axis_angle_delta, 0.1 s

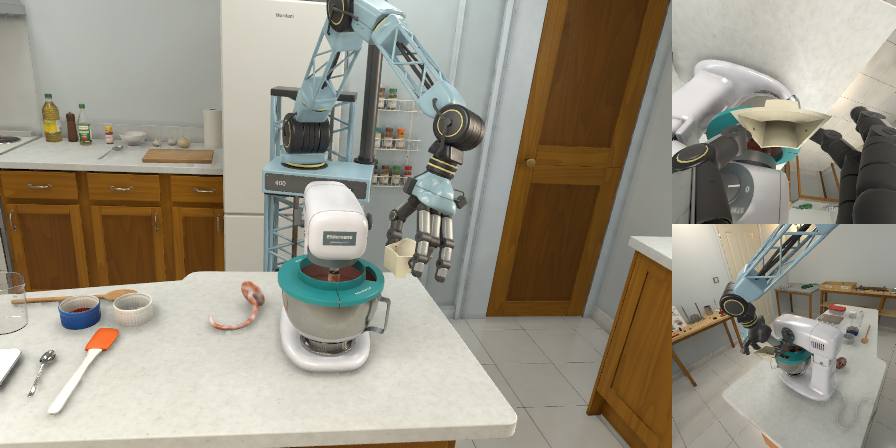R 704 333 263, 16 -29 -94, 86 50 -1, 68, tips 0 -51 175, 30 95 176, 0 40 177, -30 95 176. Camera 1677 272 675, -93 -9 -35, -12 99 6

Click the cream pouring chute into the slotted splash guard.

position: -1.4 -4.3 0.6; rotation: -0.16 -0.07 -0.99 11.7; gripper: 5.3; thumb: 0.0 4.5 -1.3; index: 0.0 0.0 0.0; middle: 0.0 -6.0 -2.9; ring: 0.0 0.0 0.0
